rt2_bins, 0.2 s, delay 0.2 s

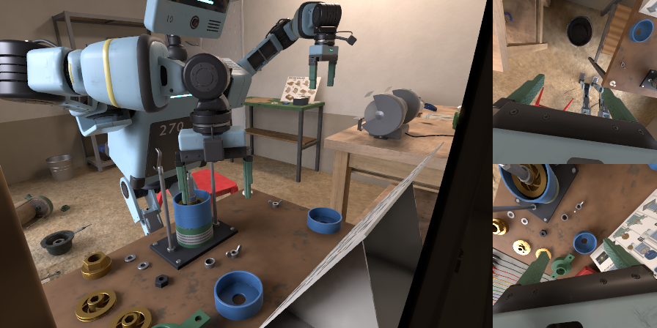R 573 -255 196, 1 0 -100, 63 78 1, 104. L 455 335 349, 0 0 -100, 0 -100 0, 110. Base. Camera 935 -556 422, -65 68 -34, 73 68 -2

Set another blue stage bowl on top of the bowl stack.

0 146 123 93 128 128 128 15 128 128 128 128 128 128 0 128 128 128
